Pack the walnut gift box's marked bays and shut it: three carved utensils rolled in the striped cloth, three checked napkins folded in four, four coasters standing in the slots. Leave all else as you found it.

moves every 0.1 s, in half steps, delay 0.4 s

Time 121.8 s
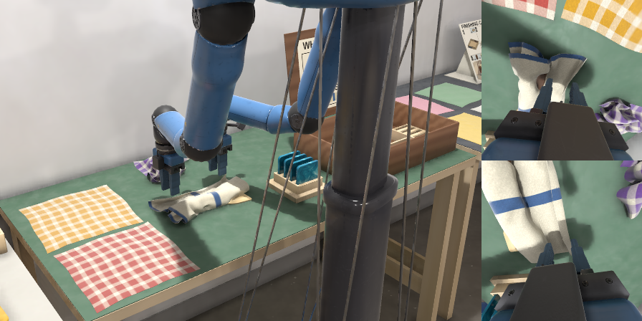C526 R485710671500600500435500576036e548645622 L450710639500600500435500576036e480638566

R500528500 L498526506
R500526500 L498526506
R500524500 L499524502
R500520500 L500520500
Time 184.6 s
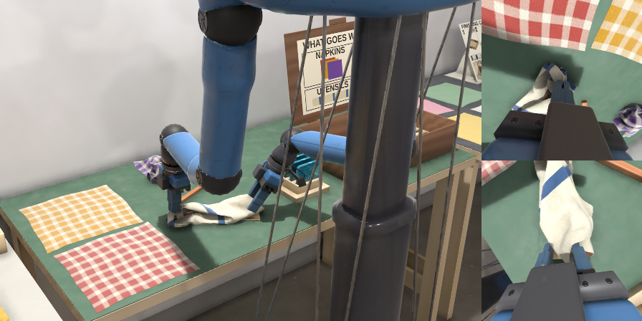C526 R510714623447585492486500599039e597647573 L455713617493599508442489581002e490646539

R533506495502506492505
R533506495502506492500
R530506497500506492504
R526510496500506492500
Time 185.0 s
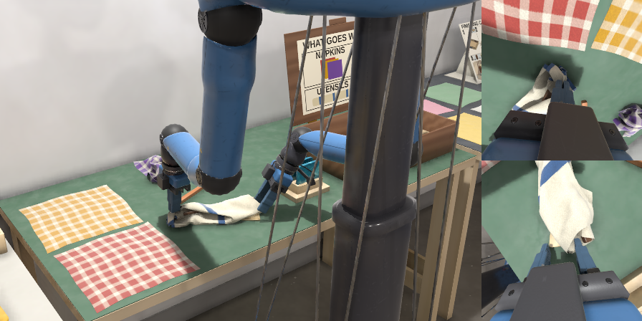C526 R517714622449586493488500599048e599646569 L455713617493599508442489581002e490646539

R522512496500506494500
R509516497
R501518498
R496514499
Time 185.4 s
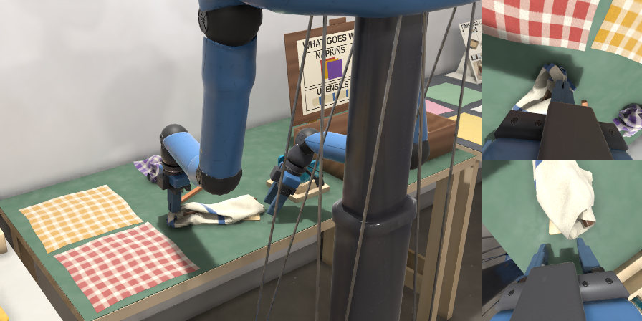C526 R524716621454589496492500600057e602645566 L455713617493599508442489581002e490646539

R496508499
R498504499
hold
hold
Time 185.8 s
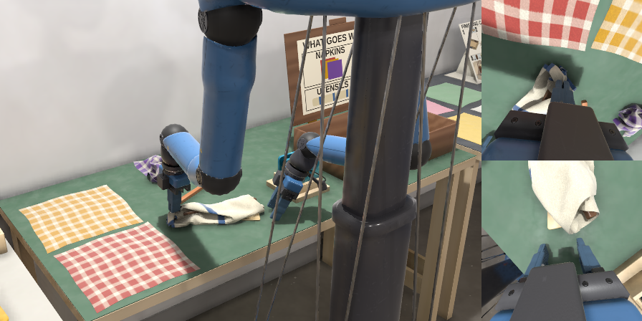C526 R526720621456590497494500600057e603645565 L455713617493599508442489581002e490646539

hold
hold
hold
hold
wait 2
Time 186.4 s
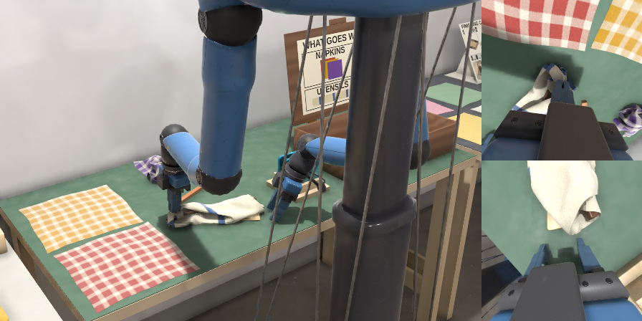C526 R525720621456590497494500600057e602645565 L455713617493599508442489581002e490646539

hold
hold
hold
hold
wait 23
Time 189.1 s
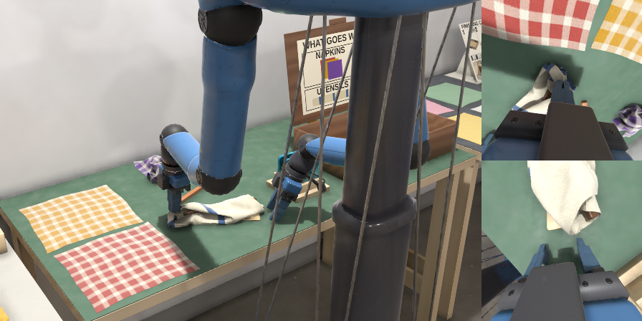C526 R525720621456590497494500600057e602645565 L455713617493599508442489581002e490646539

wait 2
R497500501
R494500500
R488500498
R484500499
R481498500
R478498497
R478500497
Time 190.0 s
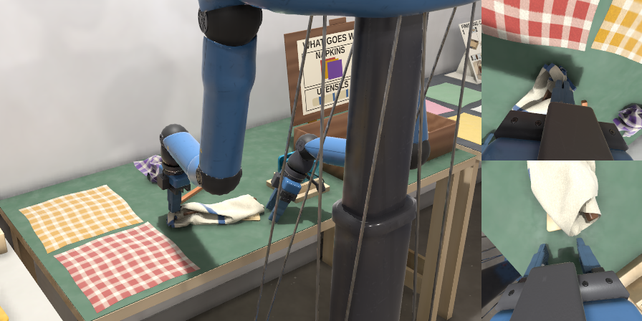C526 R524721621456590497494500600057e602645566 L455713617493599508442489581002e490646539

R478500497
R477500499
R477500499
R477500499
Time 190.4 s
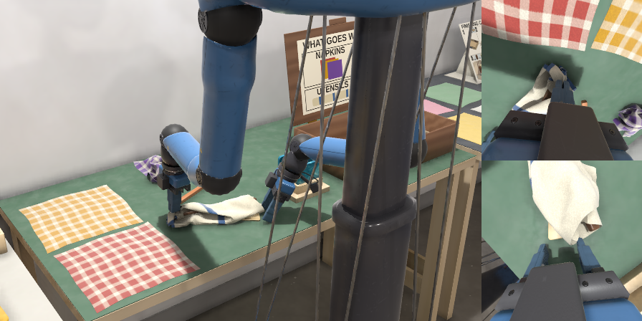C526 R520720620456590497494500600057e601646569 L455713617493599508442489581002e490646539

R476500497
R478500497
R484498499
R489498501
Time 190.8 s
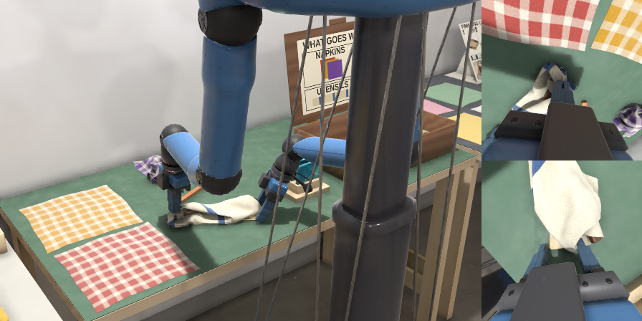C526 R515721620456590497494500600057e600646572 L455713617493599508442489581002e490646539

R494500500
R496500499
hold
hold
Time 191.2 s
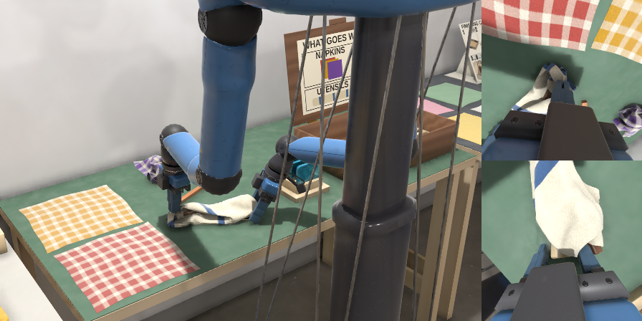C526 R510720620456590497494500600057e598647574 L455713617493599508442489581002e490646539

R500500500500500500496
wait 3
R501500498500500500496
hold
R500500500500500500496
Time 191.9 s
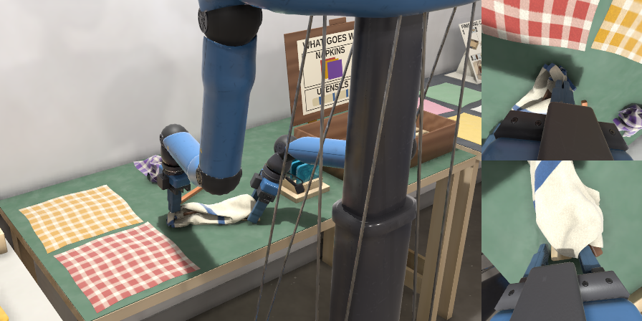C526 R510721620456590497494500600057e597647575 L455713617493599508442489581002e490646539

hold
R500500500500500500496
hold
R501502498500500500496
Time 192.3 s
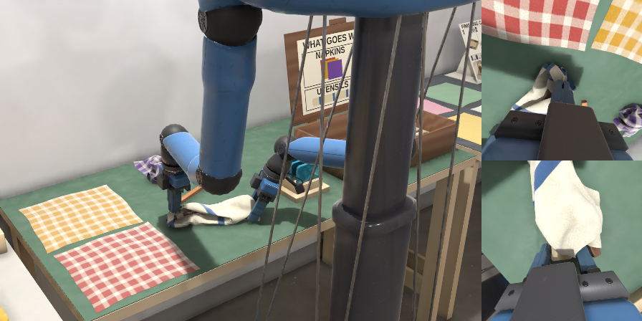C526 R510721620456590497494500600050e597647575 L455713617493599508442489581002e490646539

hold
R501502498500500500496
hold
R501502498498498499505
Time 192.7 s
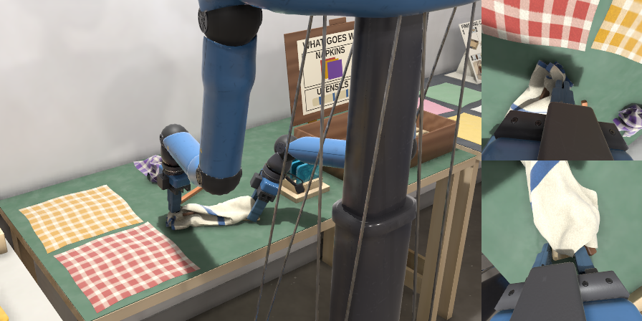C526 R510720620456590498495500600044e597647575 L455713617493599508442489581002e490646539

hold
R499502502502502501505 L500500500500500500500
L502500501
R499506502502500501496
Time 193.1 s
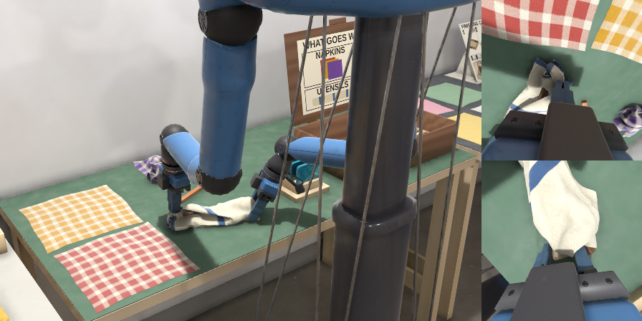C526 R510720620456590498495499600043e598647575 L455713617493599508442489581002e490646539

hold
R499506502500500500496
L500500500
R500506500503500499496
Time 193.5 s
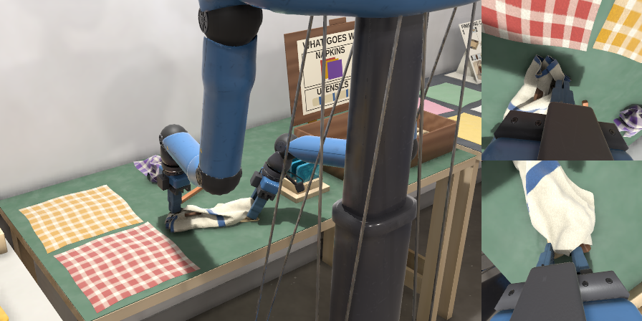C526 R510719620455590499495499600034e598647575 L455714617495600508442490581002e490646539

hold
R500506500500500500496
hold
R500506500500500500496
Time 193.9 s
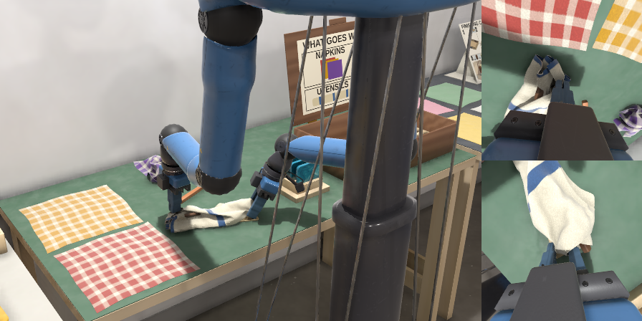C526 R509719620455589498495499600026e598647575 L455714617495600508442490581002e490646539

hold
R500506500501500498496
hold
R500506500500500500497
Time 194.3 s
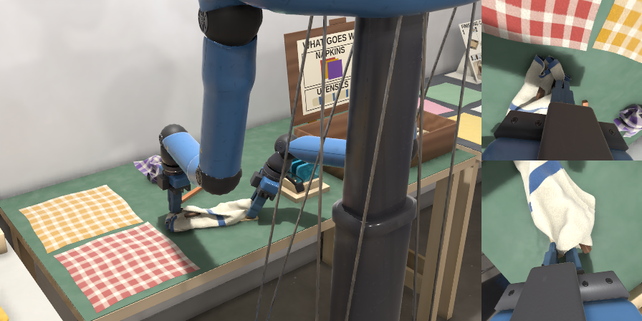C526 R509719620455589499495499600019e598647575 L455714617495600508442490581002e490646539

hold
R500506500500500500497
hold
hold
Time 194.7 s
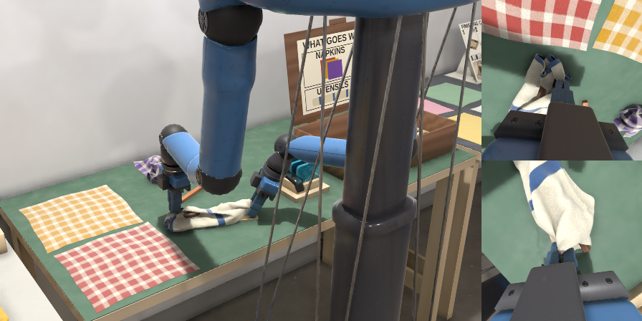C526 R509719620456590499495499600012e598647575 L455714617495600508442490581002e490646539

hold
hold
hold
hold
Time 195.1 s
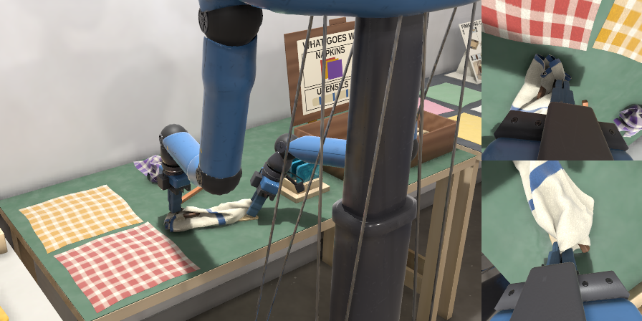C526 R509719620455589499495498600007e598647575 L455714617495600508442490581002e490646539

hold
hold
hold
hold
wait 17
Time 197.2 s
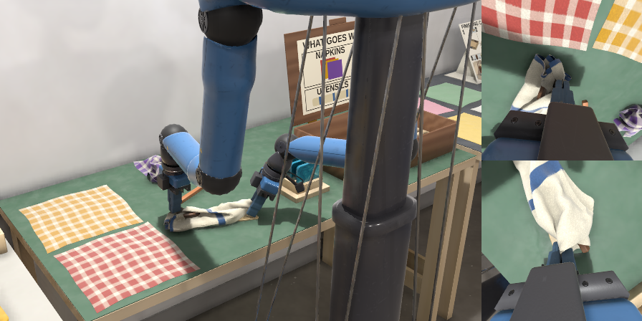C526 R509719620455589499495498600007e598647575 L455714617495600508442490581002e490646539

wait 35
R498504499
R494500498
R490494499
R485488500498500499500
R482482499
R480480498499500497497
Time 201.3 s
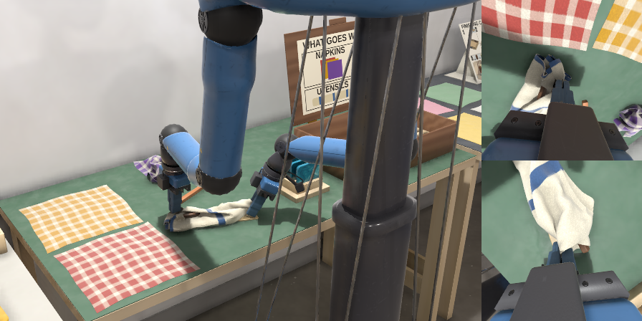C526 R509719620455589499495498600007e598647575 L455714617495600508442490581002e490646539

R476482497
R474486496
R475492494
R473494494
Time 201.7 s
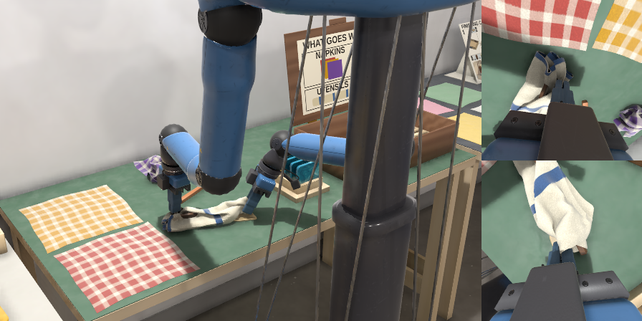C526 R506716620456590498495499600006e597647576 L455714617495600508442490581002e490646539

R471496491
R471496491500498500500
R471494493
R471494493
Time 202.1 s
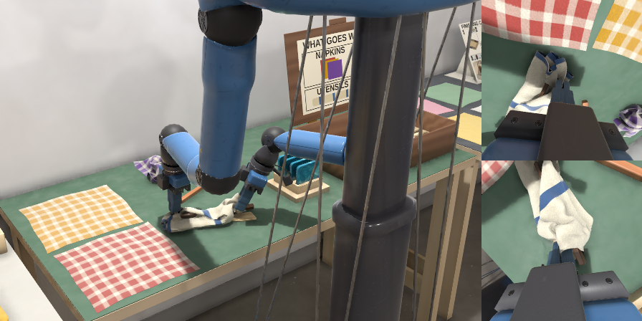C526 R500714619457590498495500600006e594648579 L455714617495600508442490581002e490646539

R471494493
R473494492
R475496492
R479496494
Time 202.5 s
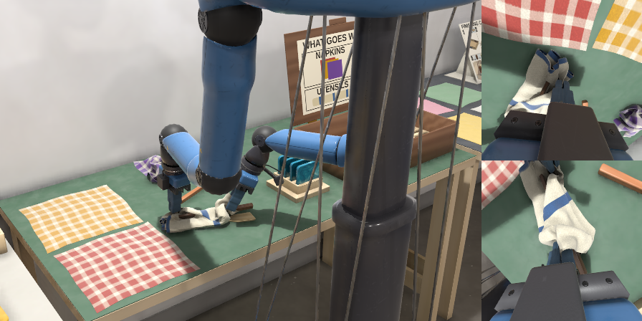C526 R494713617457590498494500600006e590648581 L455714617495600508442490581002e490646539

R485496495
R490498499
hold
R500498500
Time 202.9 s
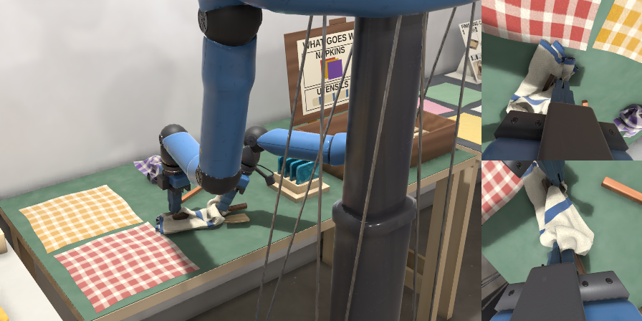C526 R488712616457590498494500600006e586648584 L455714617495600508442490581002e490646539

hold
hold
R500500500500500500534
hold
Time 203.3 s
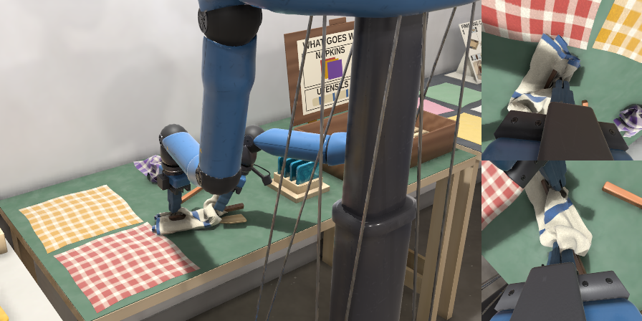C526 R486712616457590498494500600006e584648584 L455714617495600508442490581002e490646539

hold
hold
hold
hold
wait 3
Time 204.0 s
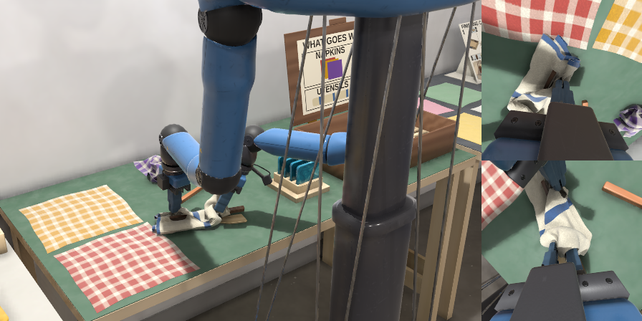C526 R486712616457590498494500600027e584648584 L455714617495600508442490581002e490646539

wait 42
R501496498
R503490499
R506482500
R510476503
R515476505
R519478508501496498500
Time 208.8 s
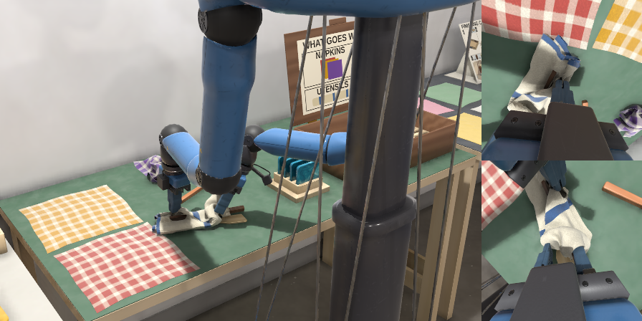C526 R486711616457590498494500600040e584648584 L455714617495600508442490581002e490646539

R523484513501490490500
R528490519503484484500
R531496522504482480500
R533500523504482480500
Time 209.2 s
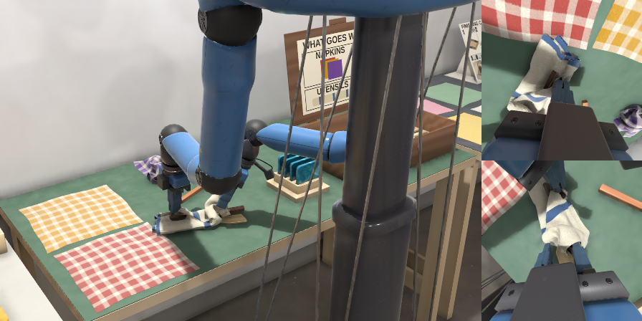C526 R488707616457590498494500600040e586648583 L455714617495600508442490581002e490646539

R530500524503484482500
R528500519503486484500
R519500512502490488500
R510500509502494492500
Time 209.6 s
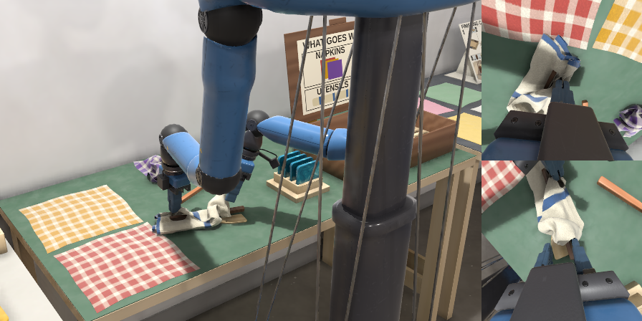C526 R495704620467594495484499599040e584648584 L455714617495600508442490581002e490646539

hold
R502500501
hold
hold
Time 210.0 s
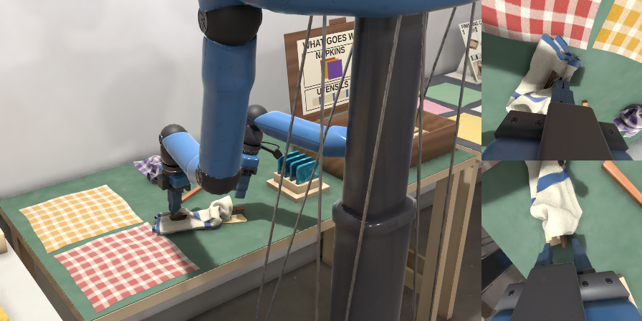C526 R500704624478597494473500596040e582648586 L455714617495600508442490581002e490646539

R498502499
R496508499500500500497
R496514499
R496520499
R494526498
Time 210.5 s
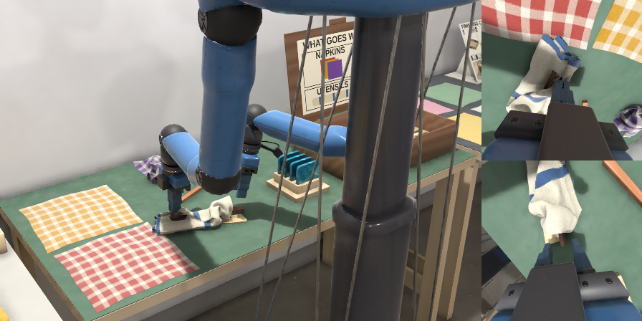C526 R501704625480598495472500596040e581648586 L455714617495600508442490581002e490646539

R494530498
R496530499
R496530499
R498528499
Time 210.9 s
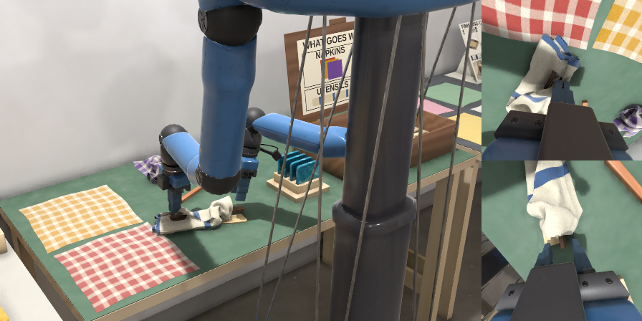C526 R500708624480598494472500596040e581648587 L455714617495600508442490581002e490646539

R500524500
R500516500
R500508500
R500504500
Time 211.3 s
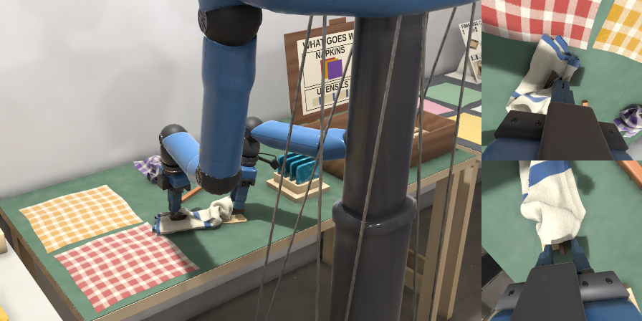C526 R499714624480598494472500596037e579648587 L455714617495600508442490581002e490646539

hold
hold
hold
R501498498500500500463
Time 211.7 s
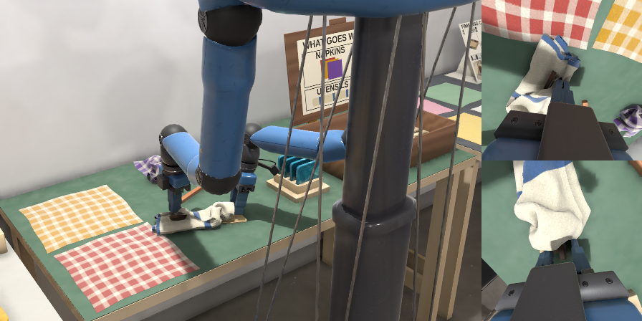C526 R499718624480598495472500596037e579648588 L455714617495600508442490581002e490646539

hold
R500500500
hold
hold
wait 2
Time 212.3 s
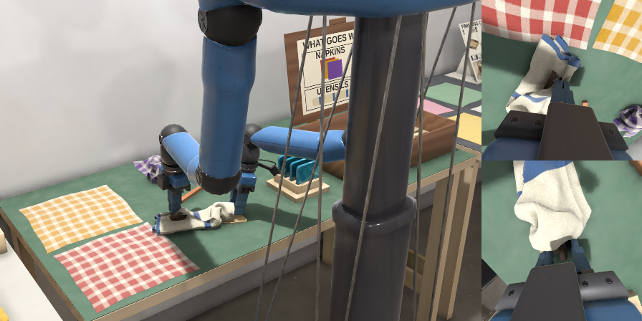C526 R499719624480598495472500596037e579648588 L455714617495600508442490581002e490646539

hold
hold
hold
hold
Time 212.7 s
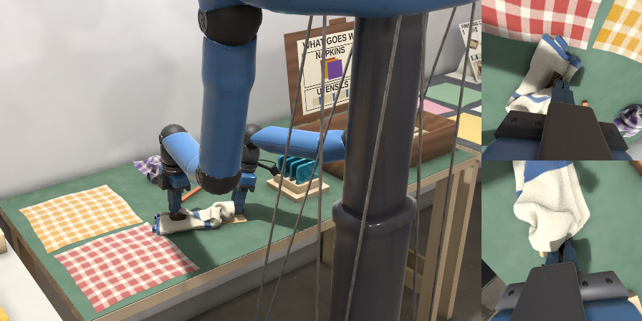C526 R499719624480598495472500596011e579648588 L455714617495600508442490581002e490646539

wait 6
R502500501 L498500499
R504500501 L496498499
R506498502 L490498497
R508498500 L487498496
R510498501 L485498495
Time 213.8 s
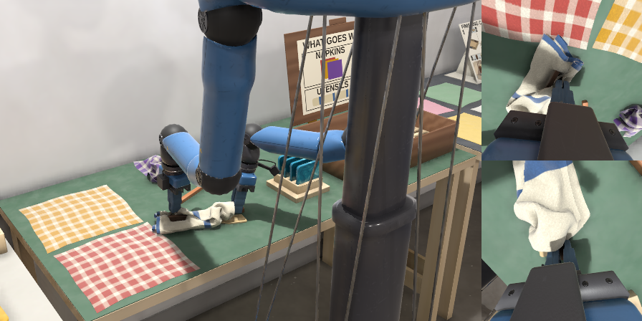C526 R499719624480598495472500596011e579648588 L455714617495600508442490581002e490646539

R511498504 L483496495
R513498504 L481496494
R513498504 L481496494
R511500504 L481498492
